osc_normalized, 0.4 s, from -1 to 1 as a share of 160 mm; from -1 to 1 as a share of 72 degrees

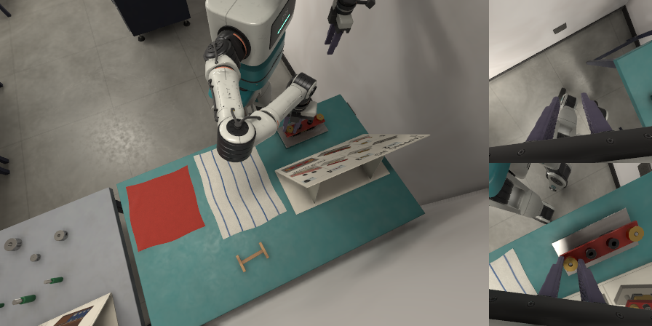R 304 -206 930, 0 0 -100, 96 29 0, 29. L 300 214 979, 0 0 -100, 52 -85 0, 46. Base. Camera 370 -685 1758, -18 30 -94, 89 46 -2

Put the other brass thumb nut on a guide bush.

[-0.003, 0.000, -0.001, -0.006, 0.004, -0.170, 0.32, 0.000, 0.000, 0.000, 0.000, 0.000, 0.000, 0.28, 0.000, 0.000, 0.000]
